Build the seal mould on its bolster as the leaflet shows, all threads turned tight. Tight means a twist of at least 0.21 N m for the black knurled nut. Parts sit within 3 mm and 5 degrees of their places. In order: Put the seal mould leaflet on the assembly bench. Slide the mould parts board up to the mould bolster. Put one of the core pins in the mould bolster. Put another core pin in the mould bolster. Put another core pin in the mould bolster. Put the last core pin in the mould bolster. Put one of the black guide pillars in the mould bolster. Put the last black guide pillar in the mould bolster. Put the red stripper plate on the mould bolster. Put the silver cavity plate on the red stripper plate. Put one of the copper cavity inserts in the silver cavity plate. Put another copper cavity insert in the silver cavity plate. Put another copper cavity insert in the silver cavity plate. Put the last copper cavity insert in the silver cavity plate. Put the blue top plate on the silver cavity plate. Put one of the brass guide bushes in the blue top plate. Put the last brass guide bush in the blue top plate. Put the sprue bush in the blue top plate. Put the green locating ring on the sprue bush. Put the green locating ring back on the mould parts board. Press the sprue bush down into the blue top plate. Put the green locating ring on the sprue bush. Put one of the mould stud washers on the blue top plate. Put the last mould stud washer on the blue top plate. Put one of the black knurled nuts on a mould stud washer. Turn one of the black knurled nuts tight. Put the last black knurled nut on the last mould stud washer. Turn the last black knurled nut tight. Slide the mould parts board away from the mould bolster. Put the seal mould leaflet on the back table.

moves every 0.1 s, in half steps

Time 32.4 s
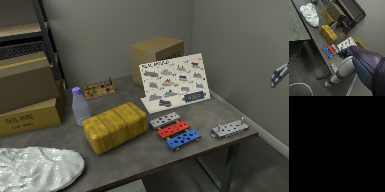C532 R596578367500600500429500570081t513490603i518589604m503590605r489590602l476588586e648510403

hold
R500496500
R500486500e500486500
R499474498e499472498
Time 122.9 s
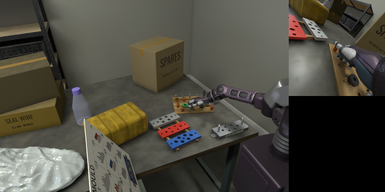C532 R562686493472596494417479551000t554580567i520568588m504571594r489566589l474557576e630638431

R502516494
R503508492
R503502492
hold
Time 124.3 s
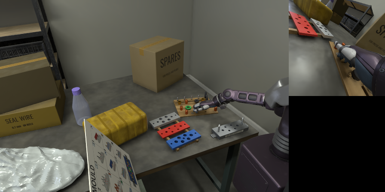C532 R570688485472596494416479551000t554580567i520568588m505572593r488568589l474557576e644637428

R533500458r501495499
R533502458500498500500
R532502460m499497500r502495499
R532502460
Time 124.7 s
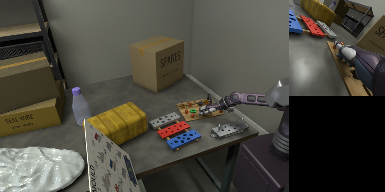C532 R576688477472596494416478550000t554580567i520568588m505570593r488567589l474557576e654635424

R532502460498498499500r502495499
R532502460r502494498
R532502460e536488480
R529502463m498499500
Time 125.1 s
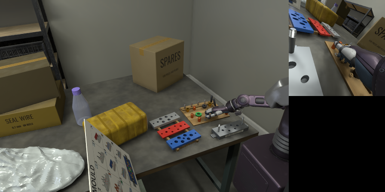C532 R583688470472596493415478549000t554580567i520568588m505569593r489567589l474557576e663633420

R526502467499498497500
R520500473
R515500480m499500501
R505494491500500500500m499501501
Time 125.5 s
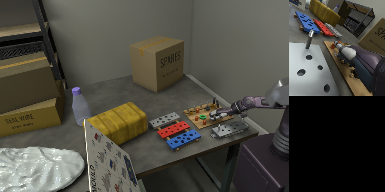C532 R587688465473596493415479548000t554580567i520568588m503569593r489565589l474557576e667632417

R498486499
R494468504m500501501
R492454504m501501500r500499500
R492456506502508494500r499502501
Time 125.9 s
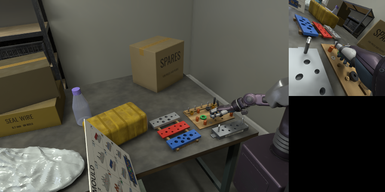C532 R587682466472596493415479548000t554580567i520568588m503570594r490562587l474557576e667630417

R491466508500516487500r499504501
R491472509501522484500
R491476509502522482500e471434511
R488476511503524480500e465434511
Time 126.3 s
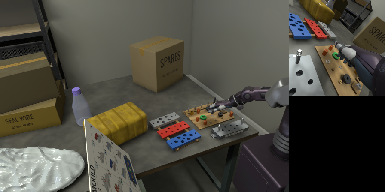C532 R585677468482598497420487559000t554580567i520568588m504571594r489565588l474557576e664619418

R487476513501526479500e461438510
R489478513500524481500e463452509
R492478512502522482500
R493482508503518486500
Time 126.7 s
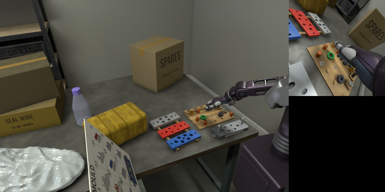C532 R584673470494600499429496570000t554580567i520568588m504571594r489565588l474557576e656608420

R494486506501514490500
R495492503
R496496499501502498500
hold
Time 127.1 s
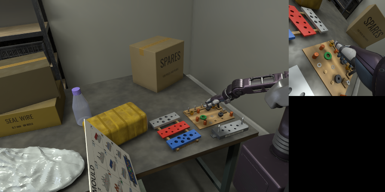C532 R583670472500600500435500576000t554580567i520568588m504571594r489565588l474557576e653605421

R499500497
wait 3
Rt502498501i500500502
Rt510482512i500505510m501502503r500496499
Rt505455528i500513516m501507507r500485496l501494498
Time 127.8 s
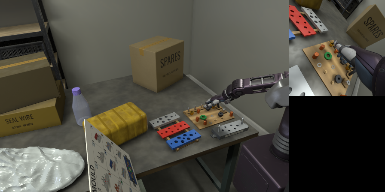C532 R583670472500600500435500576000t555579568i520568590m504571594r489565588l474557576e653605421

Rt481432535i500515513m501514510r501473480l504482489
Rt454431525i500512506m501515508r502474471l507479482
Rt454449509m501511504r502485475l510484481
Rt471473499i500504500l507493487
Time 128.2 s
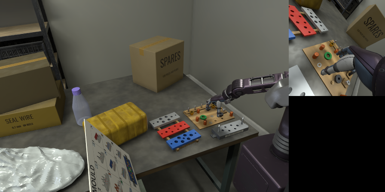C532 R583671472500600500435500576067t533507606i520587605m505587605r491537565l478537562e653605421

Rr501498494l503498492
Rt496496499l501499495
R497494501500502500500t498500500i500501500m500499500
R496484507i500501500
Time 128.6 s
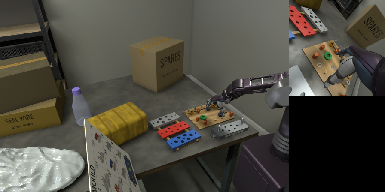C532 R583670472500600500435500576081t513490603i520588605m505590605r492533555l482533551e653605421

R494482513500506500500t500507502i500497501m500496501l500500499
R492490516501510498500t500527503i499486503m500486501r500501498l500500498
R492498518501512498500t500505501i500495501m500495500r500501500l500500499
R489502520500512500500t500499500i500501500m500500499r500500501
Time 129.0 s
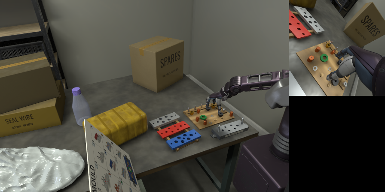C532 R582668475500600500440500580060t513506607i519579607m505580606r492534554l482533549e650604422

R491502520500512500500t500512499i500496500m500494499r499500500l500500499
R490502522502512501500t500498499i500499499m500498500r500500501l500500501
R490502522502514501500i500500499m500495500
R490502522500514500500t500493498i501501499m500499500
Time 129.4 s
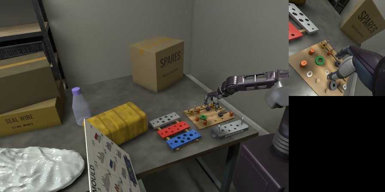C532 R580669480500600500446500584059t513506606i519578606m505578605r492534555l482532550e646605424

R490502522500512500500i500498499m500495500
R489502521500512500500t500502499
R490502522501512498500t500504500i500496500m500495500
R490500522503512499500t500505500i500494500e472498508
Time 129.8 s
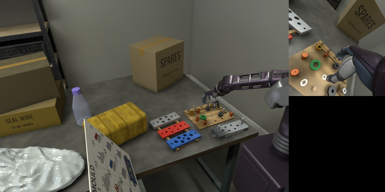C532 R579669485500600499454500589060t513503604i520577605m505574605r492534556l482533550e641606426

R490502522502512501500t500505500m500495500
R489502521500514500500t500505500i500495500m500496500
R490504522500514500500t500505500i500495500m500495500
R490500522502512501500t500505500i500495500m500496500
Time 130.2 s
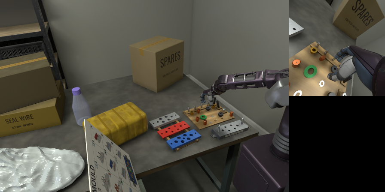C532 R576670490500600500464500593047t513509604i520570605m505568605r492534556l482533550e635607427

R490500522502512501500t500504500i500495500m500495500
R490502522500512500500t500504500i500495500m500495500
R490502522501512498500t500504500i500495500m500495500
R490502522501512498500t500504500i500495500m500495500
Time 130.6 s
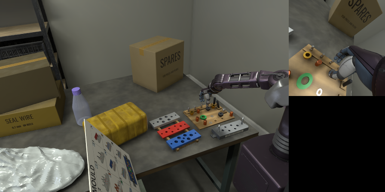C532 R575671495500600500472500596036t513514604i520563605m505562605r492534556l482533550e630609429

R490502518500514500500t500506500i500495500m500495500
R492502516500514500500t500504500i500495500m500495500
R493504515502510501500t500504500i500495500m500496500
R494510513502506501500t500504500i500496500
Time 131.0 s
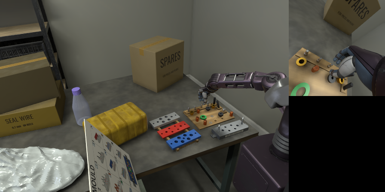C532 R573672499500600500481500598025t513519604i520557605m505556605r492534556l482533550e625611430

R495512509500504500500t500504500
R496506505t501512497i500494498m500494498r500500499l500500499
R497502501t502525491i499487496m499488495r500500497l501500498
Rt500506499i500497500m500497499r500500499l500500499
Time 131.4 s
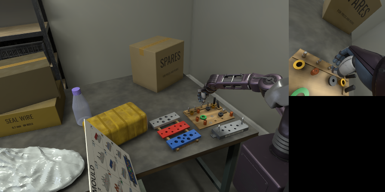C532 R573674501500600499483501598004t514532602i520549604m505549603r492534555l482533549e623613430

Rt499492503i500505502m500506502r500500501l500500501
hold
hold
hold
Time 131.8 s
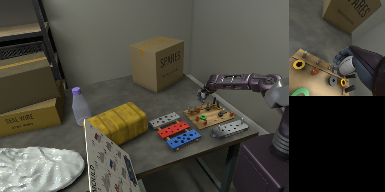C532 R573674501500600500482500598016t513526605i520554605m505554605r492534556l482532550e623613430

hold
Rt500499500
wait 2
R501516498
R503530499
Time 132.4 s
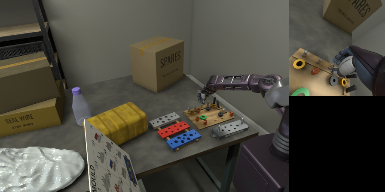C532 R573676501500600500483500598018t513524605i520554605m505555605r492534556l482533550e623614430

R503534499
R500526500
R499514497
R499506497
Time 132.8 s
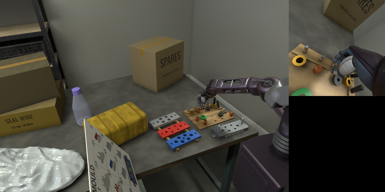C532 R573681501500600500482500598018t513524605i520554605m505555605r492534556l482533550e622617431

R499500497
hold
Rt500506500i500495500m500495500
hold
Ri500494500m500495500
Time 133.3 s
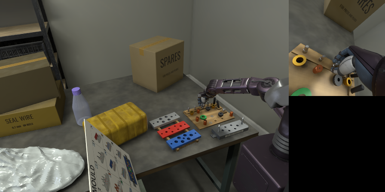C532 R573681501500600500483500598011t513528605i520551606m505551605r492534556l482533550e622617431

Rt500505500i500494500m500495500
Rt500505500i500494500m500495500
Rt500504500i500494500m500495500
Rt500504499i500497499m500499499
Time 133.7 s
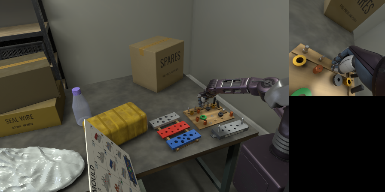C532 R573681501500600500482500598003t513531605i520546606m505547606r492534556l482533550e622617431

Rt501509497i499496498m500497498r500500498l500501498
Rt501510496l501500498
Rt501510497i499495499m500495498r500500497l501500498
Ri499495498m500494498l501500498
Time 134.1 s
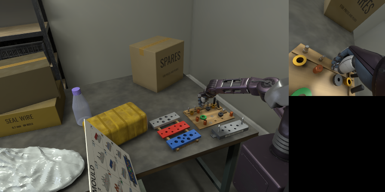C532 R573681501500600500482500598002t513532605i520545606m505547606r492534554l482533549e622617431

Rr500500498
hold
Rr500500498l500500498
R499492497
